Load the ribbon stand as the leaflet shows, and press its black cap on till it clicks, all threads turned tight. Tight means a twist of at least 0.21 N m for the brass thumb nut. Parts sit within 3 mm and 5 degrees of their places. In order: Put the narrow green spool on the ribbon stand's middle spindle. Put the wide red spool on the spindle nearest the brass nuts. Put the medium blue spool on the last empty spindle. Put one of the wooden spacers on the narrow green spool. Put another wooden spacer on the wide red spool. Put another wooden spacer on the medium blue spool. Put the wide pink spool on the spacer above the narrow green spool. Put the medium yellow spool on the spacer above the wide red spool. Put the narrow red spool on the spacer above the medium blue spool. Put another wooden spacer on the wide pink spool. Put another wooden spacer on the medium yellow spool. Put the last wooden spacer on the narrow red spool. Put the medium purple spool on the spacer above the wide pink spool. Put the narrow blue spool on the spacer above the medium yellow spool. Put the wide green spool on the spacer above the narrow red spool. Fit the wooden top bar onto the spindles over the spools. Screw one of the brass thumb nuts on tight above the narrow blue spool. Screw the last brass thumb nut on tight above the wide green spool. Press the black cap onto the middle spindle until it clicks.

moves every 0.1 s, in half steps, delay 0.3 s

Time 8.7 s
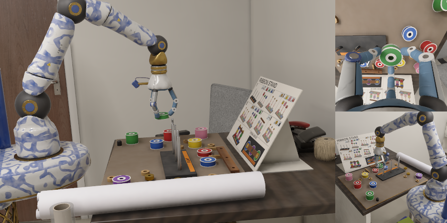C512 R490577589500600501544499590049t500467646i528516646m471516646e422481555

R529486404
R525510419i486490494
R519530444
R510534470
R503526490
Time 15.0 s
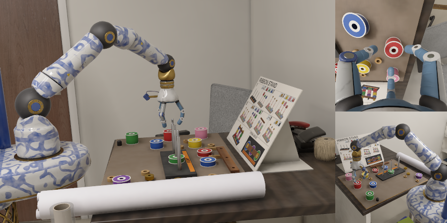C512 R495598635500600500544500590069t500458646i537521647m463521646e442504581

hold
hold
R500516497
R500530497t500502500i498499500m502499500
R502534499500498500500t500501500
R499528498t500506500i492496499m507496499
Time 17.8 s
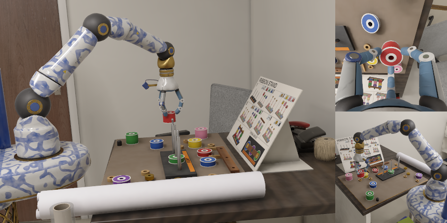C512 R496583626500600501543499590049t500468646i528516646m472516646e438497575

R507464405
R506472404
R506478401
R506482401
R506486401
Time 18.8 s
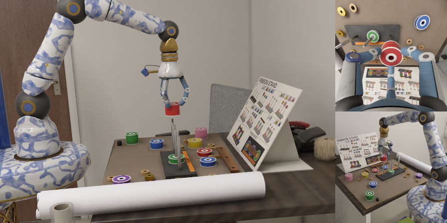C512 R500566573500600501544499590049t500468646i528516646m472516646e424482552

R506496401
R507500405
R505506419
R504510435
R502514459
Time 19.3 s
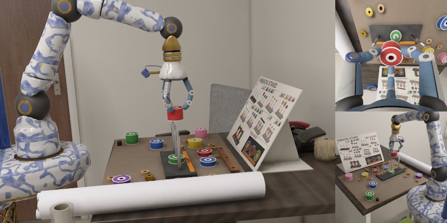C512 R502565543500600501543499590049t500468646i528516646m472516646e423481542

R501514482
R501508494
hold
hold
hold
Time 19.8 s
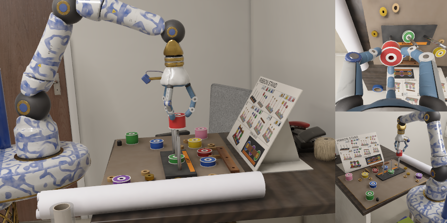C512 R503568533500600501544499590049t500468646i528516646m472516646e424482539

hold
R498508501
R498518501501500502500
R500528500
R500534500
R500530500
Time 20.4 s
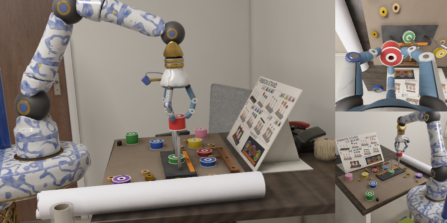C512 R503569533500600501544499590049t500468646i528516646m472516646e424483539

R500520500
R500510500
hold
hold
R500514500
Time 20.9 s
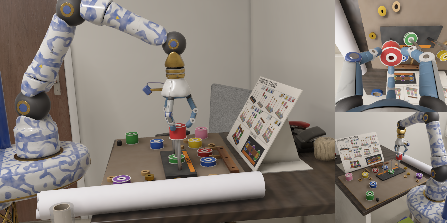C512 R503577533500600501544499590049t500468646i528516646m472516646e427484538

R500534500
R500564500
R500584500
R500584500
R498574501
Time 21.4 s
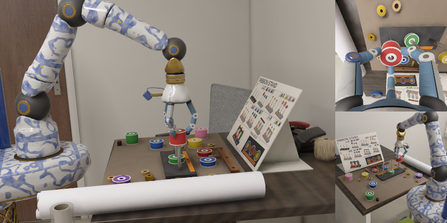C512 R503582533500600501544499590049t500468646i528516646m472516646e428485538

R498550501
R498530501t500508498i489493496m511495497
Rt500503499i496498499m504498499
Rt500499500i501500500m500501500
Rt500499500i501501500m499501500
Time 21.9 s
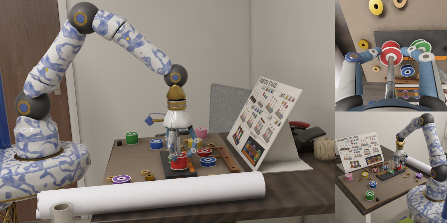C512 R503602533500600501544499590049t500468646i528516646m472516646e436491537

R500500500t500498500i502501500m499501500
Rt500498500i502501500m499501500
Rt500494500i505503500m495503500
Ri505503500m495503500
hold
hold
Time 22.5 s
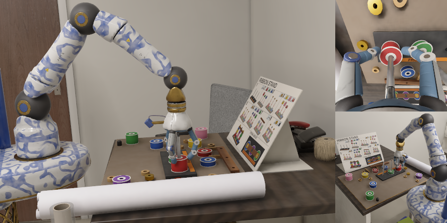C512 R503603533500600501544499590054t500465646i530517647m469517646e437491536

R500496500
R500482503
R499464508t500497500i502501500m498502500
R491444529
R486430552t500498500i502501500
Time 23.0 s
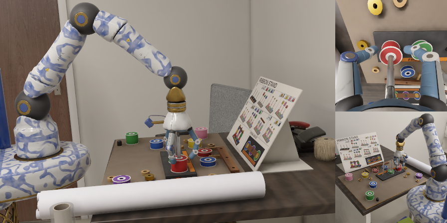C512 R503602533500600501544499590065t500460646i535520647m465520646e437491536

R482432573
R477442584
R476452592
R474456596
R474462596
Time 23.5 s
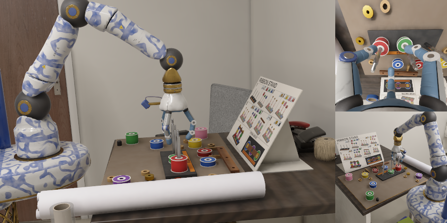C512 R500587544500600501544499590069t500457646i537521647m463522646e428485542

R474466599
R473470602
R474478603500500500500
R474492603
R475508601
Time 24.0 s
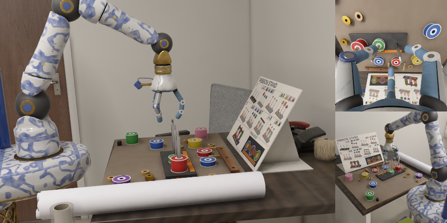C512 R492574574500600501544499590070t500457646i537521647m463522646e419480552

R474534593
R477558584
R485578563
R489590543
R493586525502498499500
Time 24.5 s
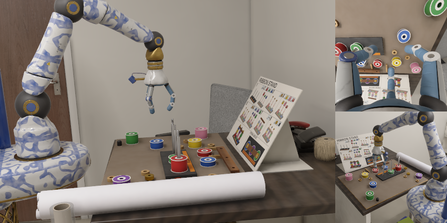C512 R485576599500600500544500590070t500457646i537521647m463522646e421481559

R496572511
R500550503
R500530500
R500514500
hold
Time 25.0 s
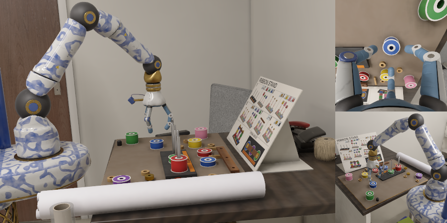C512 R482598610500600500543500590070t500457646i537521647m463522646e430488567

hold
hold
R499508498
R499518498
R500526500502502499500
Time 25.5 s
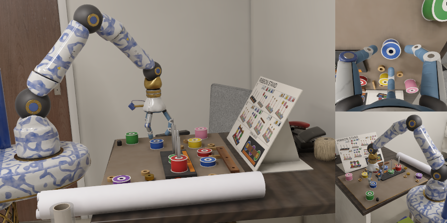C512 R482602610500600501543499590070t500457646i537521647m463522646e432490568

R500532500t500502500i498499500m502499500
R500528500t500505500i496498500m504498500
R500518500
R500508500t500502500
Rt500506499i492495498m508495499
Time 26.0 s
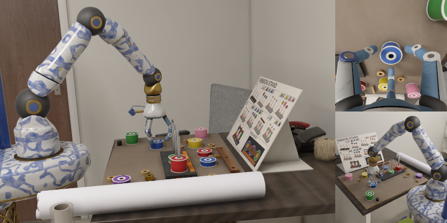C512 R482609610500600501544499590068t500458646i536521647m463521646e434492569

Rt500502500i498499500m502499500
Rt500506499i493496499m506496499
Rt500502501i498499501m502499501
Rt500504501i497498501m503498501
Rt500501500i498498500m503498500
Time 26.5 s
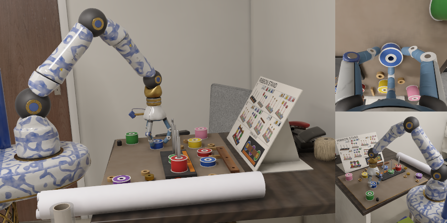C512 R482611610500600501544499590053t500465646i529517646m470517646e435493570

Rt500506498i491495497m509495497
Rt500511496i486492494m514492494
R499498498i485492494m514492494
R499486498
R502470496m513492495
R508446487
R514426475
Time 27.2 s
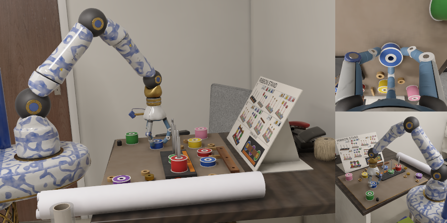C512 R481610610500600501544499590049t500467646i528516646m472516646e435492570

R519420461
R523422451
R527426445498498501500
R529430441
R531430437
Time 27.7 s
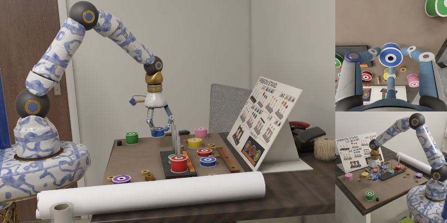C512 R485593603501600502544498590049t500467646i528516646m472516646e427485562

R533432436
R533440436
R529450439
R524474448
R520500460
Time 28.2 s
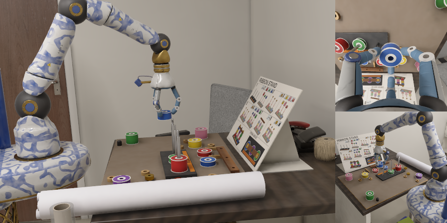C512 R494573586500600501543499590049t500467646i528516646m472516646e423482554

R513514478
R504516492
R499512498
hold
hold
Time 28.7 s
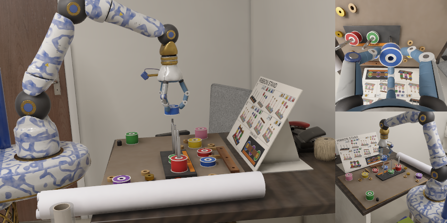C512 R499570576500600501543499590049t500467646i528516646m472516646e424482552

hold
hold
R500508503
R500518503498502501500
R500532503
R500540500e515508494
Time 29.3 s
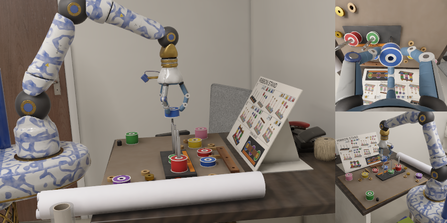C512 R499571575500600501543499590049t500467646i528516646m472516646e425482552

R500532500
R500522500
R498510501
hold
hold
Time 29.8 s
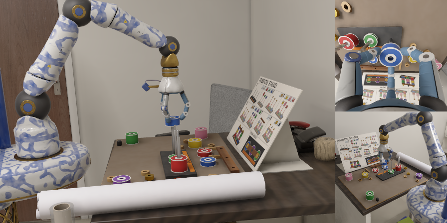C512 R499580576500600500544500590049t500467646i528516646m472516646e428484551

hold
R500512500
R500530500
R500556500
R500576500
R500574500
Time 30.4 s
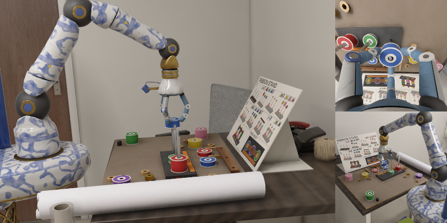C512 R499583576500600500544500590049t500467646i528516646m472516646e430485552

R497562500
R499542498
R500524500t500508497i490494497m510495497
R500510500t500503499i497498499m503498499
Rt500499500i501500500m499500500
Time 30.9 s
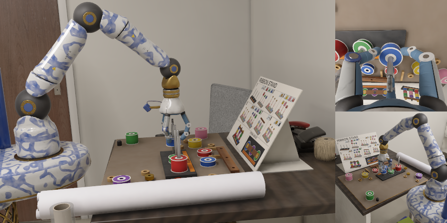C512 R499600576500600500544500590049t500467646i528516646m472516646e436490553

Rt500499500i501501500m499500500
Rt500498500i501501500m499501500
Rt500498500i502501500m498501500
Rt500495500i505503500m495503500
Ri505503500
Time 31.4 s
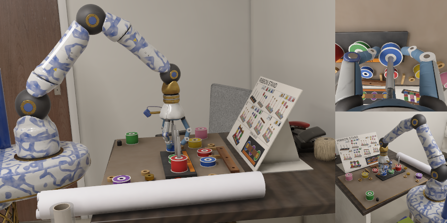C512 R499603576500600500544500590053t500465646i529517646m470517646e438491553

hold
hold
R500496500i501501500
R500482500
R499464498
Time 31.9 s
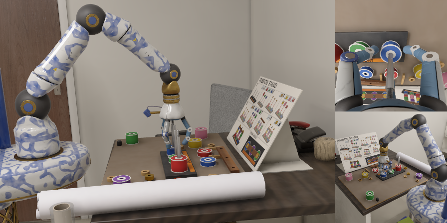C512 R499603576500600500544500590064t500460646i534520646m465520646e438491553

R494436492
R489412481t500502500i498499500m502499500
R477408462t500508500i493496500m507496500
R466420448t500506500i496498500m504498500
R456442430i495497499m505497499
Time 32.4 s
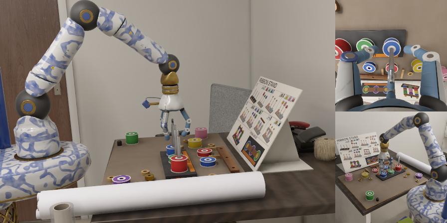C512 R498589574500600500544500590064t500460646i535520646m465520646e430486551

R450464418i499499500m501500500
R445486412t500504501i497498501m503498501
R445510412t500504500i497498501
R450538418t500505500i496498500m503498500
R456562430t500503499m503498499
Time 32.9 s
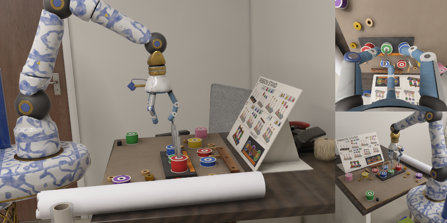C512 R487575556501600500544499590052t500466646i529517646m471517646e415478546

R468582449500498500500t500507498i491495497m509495497
R479592468t500501500i498499500m501500500
R487588482t500504499i494496498m506497499
R494572492t500497501i503502501m497502501
R498548497i503502501m498501501
